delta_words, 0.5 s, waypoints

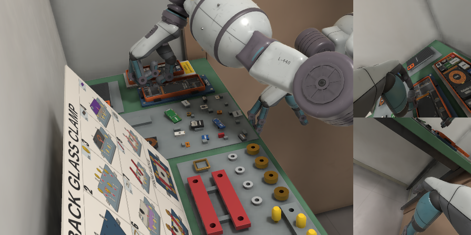R 227 731 1050, 9 100 2, -99 9 -4, 119, tips 21 -14 152, 30 130 154, 6 130 154. L -115 513 965, 4 99 -12, 95 0 30, 0, tips 25 -43 134, 27 -71 136, 8 -54 83. Base. Camera 1407, -6 54 84, 99 11 0

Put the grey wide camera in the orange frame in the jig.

R right 0t500500500i500500500m500500500 L down 29 away 1 tipleft 1t500497499i500502498m500500501 B500500500
